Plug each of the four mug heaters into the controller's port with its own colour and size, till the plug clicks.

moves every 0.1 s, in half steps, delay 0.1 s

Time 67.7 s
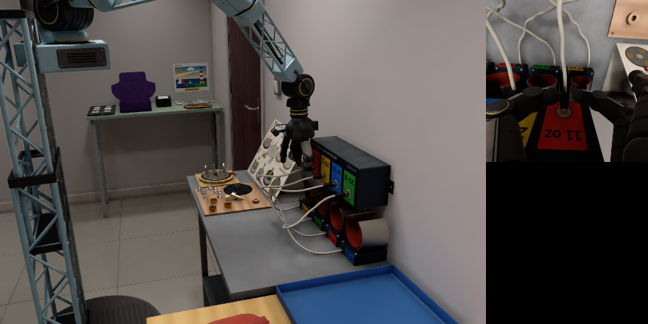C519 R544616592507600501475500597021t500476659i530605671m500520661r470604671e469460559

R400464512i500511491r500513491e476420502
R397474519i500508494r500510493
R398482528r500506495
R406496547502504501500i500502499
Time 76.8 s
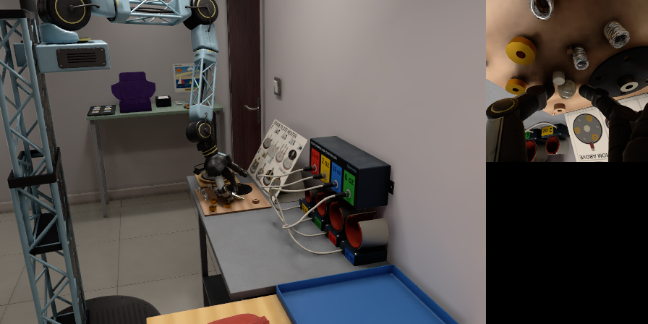C519 R485658635543590498524491597038t500468676i530625657m500529678r470625657e456489681

Rm500499500
R502500501t500504500m500496500
hold
Rt500504500m500495500
Rt500504500m500495500
Rt500504500
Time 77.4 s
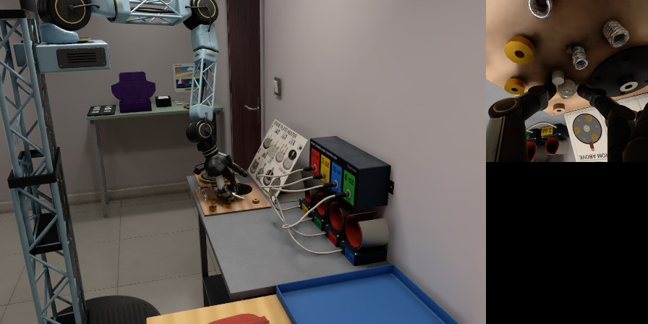C519 R485658635543590498524491597031t500471676i530625657m500525678r470625657e456489681

Rt500504500m500501500
R501498498t500502500i500499501m500496499r500499501
R500496500t500505498i500494505m500488496r500495505
R500490500t500509496i500493506m500481493r500493506
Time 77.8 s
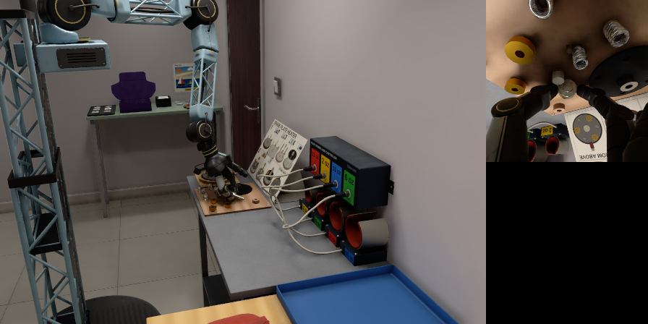C519 R485658635543590498524491597027t500474676i530625657m500525678r470624657e456489681

R500482500t500510496i500492506r500493506
R500474500t500512496i500492506m500483494r500492506
R500466500i500492506r500492506
R498462499i500492505r500492506
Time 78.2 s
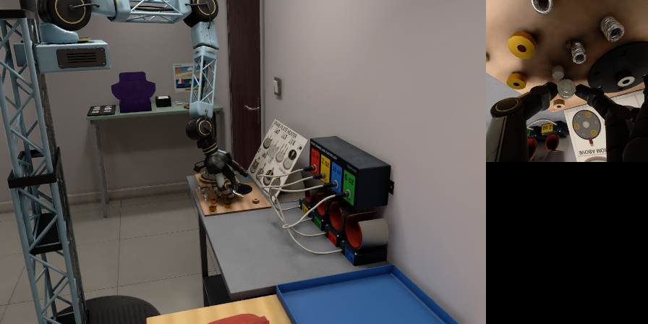C519 R485654635543590498524491597024t500474675i530616664m500522677r470617664e456485681

R500466500i500492505r500492505
R498474499i500492505r500492505
R500486500i500492505
Ri500492505r500494503
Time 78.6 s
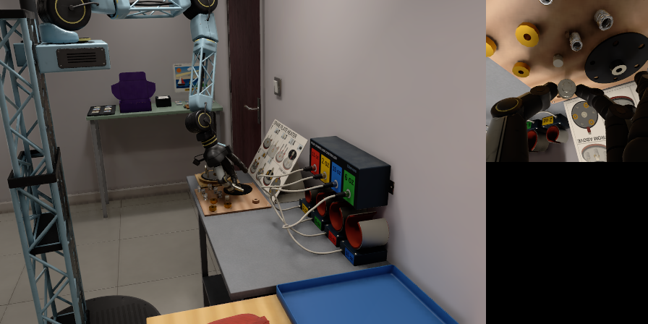C519 R485648635543590498524491597024t500474675i530606670m500522678r470606671e456479681

Ri500492504
Rr500496502
R500498497r500495502
R498490493i500498501
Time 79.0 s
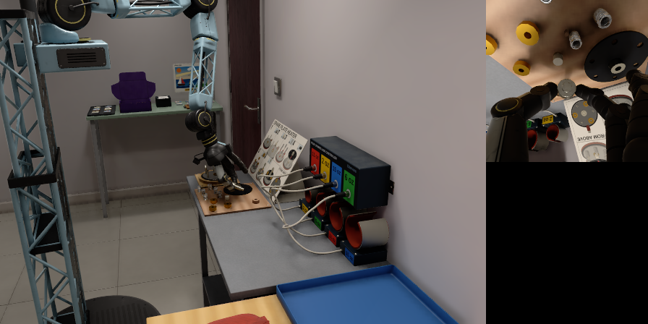C519 R485647635543590498524491597024t500474675i530597675m500522678r470600674e456478681

R497480490504504501500
R497480490512512504500r500497501
R502484491517520508500
R504488491523524510500
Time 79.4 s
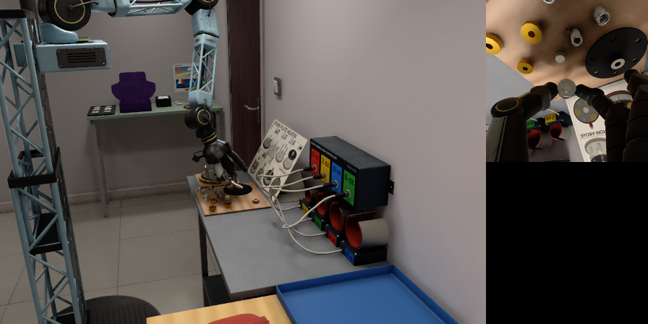C519 R484644633542591500528488595024t500474675i530595676m500522678r470596676e459474676

R503490492524526511500
R503490492526528512500
R506492495526528512500
R508494496527528511500
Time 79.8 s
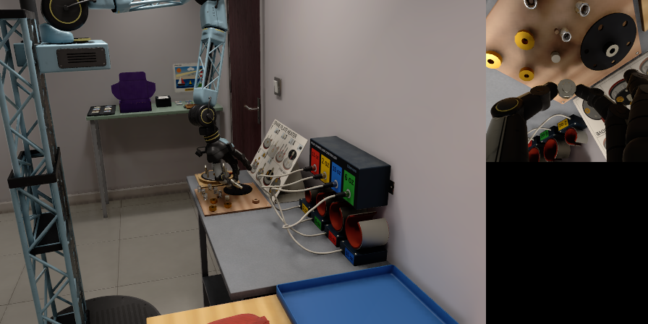C519 R485642632536593507547475585024t500474675i530595676m500522678r470594676e470466655

R506496495527526511500
R509496494527526511500
R509496494526528512500
R508498496526528512500
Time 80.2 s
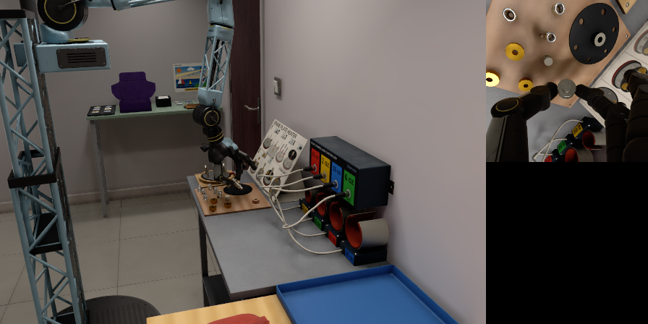C519 R487642631532593518565465568024t500474675i530595676m500522678r470594676e477463629

R507500498527526511500
R508500496527526511500
R509500494527528511500
R508502496526528509500
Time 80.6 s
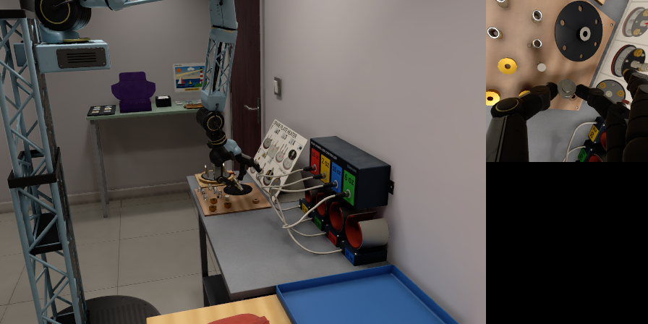C519 R488642630529591529579460546024t500474675i530595676m500522678r470594676e479464602

R507502498526526509500
R507502498526526512500
R509502494527528511500
R506502495527528511500
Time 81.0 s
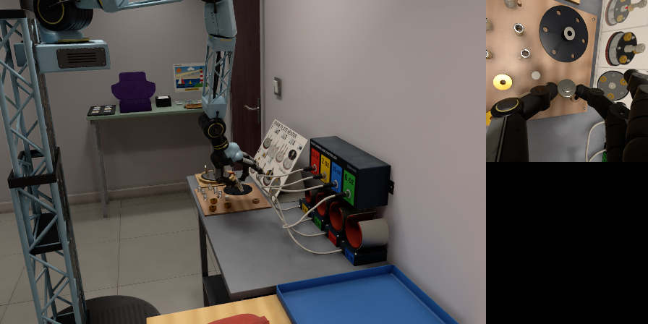C519 R490642629529587539589461521024t500474675i530595676m500522678r470594676e477469577

R505502496527528511500
R507502498526526509500
R506504495526526509500
R505506496527528511500
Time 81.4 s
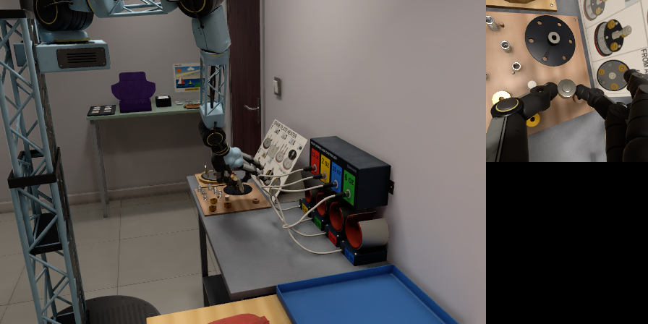C519 R492643629532582549594466495024t500474675i530595676m500522678r470594676e469479552

R505504496527528511500
R505504496526528509500
R505504496526528509500
R504504498526526509500
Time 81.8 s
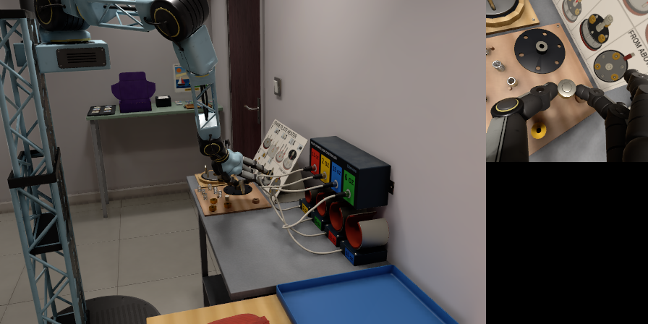C519 R493644628536574556593477470024t500474675i530595676m500522678r470594676e456493532

R505506496526526509500
R505506496524526508500
R507508498521524509500
R511508496515516507500
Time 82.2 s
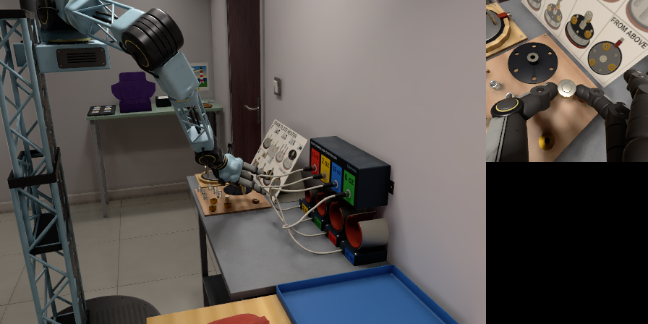C519 R494645627543567561586491450024t500474675i530595676m500522678r470594676e440509517

R511510496510510503500
R505506496
R501502498
hold
